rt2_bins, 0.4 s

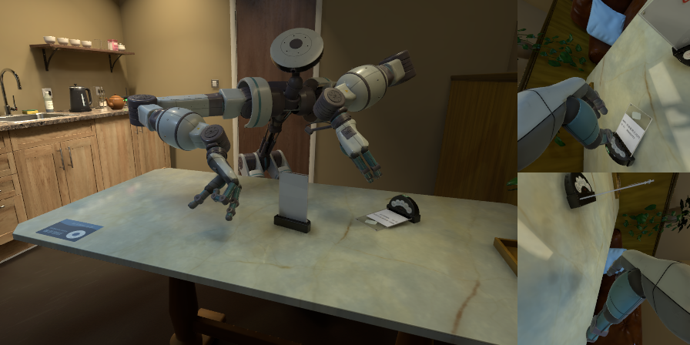R 704 -587 87, 36 -65 -67, 87 49 -1, 85, tips 21 -13 152, 22 129 153, 9 54 93. L 805 -107 163, 12 53 -84, -95 31 6, 36, tips 21 -30 153, 29 -86 155, 6 -86 155. Camera 1542 -822 447, -87 40 -28, 42 91 0

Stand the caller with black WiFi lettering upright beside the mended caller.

0 128 128 128 128 128 128 74 128 128 128 128 128 128 128 128 128 145 175 96 158 113 169 178 128 128 128 128 128 128 128 128 128
